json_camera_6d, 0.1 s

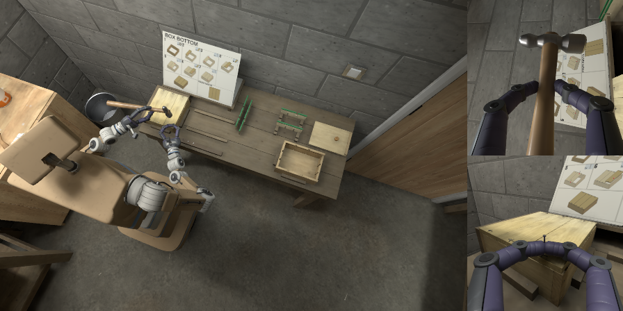R -353 -170 1430, -24 -92 31, 97 -24 7, 0, tips 0 -7 130, 0 5 131. L -400 -219 1269, 84 -54 1, 15 26 95, 16, tips 0 18 146, 0 -14 145. Base. Camera 1385, -1 -31 -95
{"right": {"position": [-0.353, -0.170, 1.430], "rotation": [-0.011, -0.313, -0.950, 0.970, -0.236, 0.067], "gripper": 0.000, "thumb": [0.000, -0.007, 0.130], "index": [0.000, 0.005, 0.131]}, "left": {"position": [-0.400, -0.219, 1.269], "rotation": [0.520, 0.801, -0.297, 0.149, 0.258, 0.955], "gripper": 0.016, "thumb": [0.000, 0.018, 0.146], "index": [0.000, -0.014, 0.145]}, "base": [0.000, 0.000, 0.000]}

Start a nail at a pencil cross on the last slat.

{"right": {"position": [-0.355, -0.170, 1.430], "rotation": [-0.013, -0.314, -0.949, 0.969, -0.236, 0.065], "gripper": 0.000, "thumb": [0.000, -0.004, 0.128], "index": [0.000, 0.000, 0.128]}, "left": {"position": [-0.402, -0.221, 1.268], "rotation": [0.520, 0.800, -0.299, 0.159, 0.253, 0.954], "gripper": 0.001, "thumb": [0.000, -0.011, 0.132], "index": [0.000, 0.022, 0.123]}, "base": [0.000, 0.000, 0.000]}
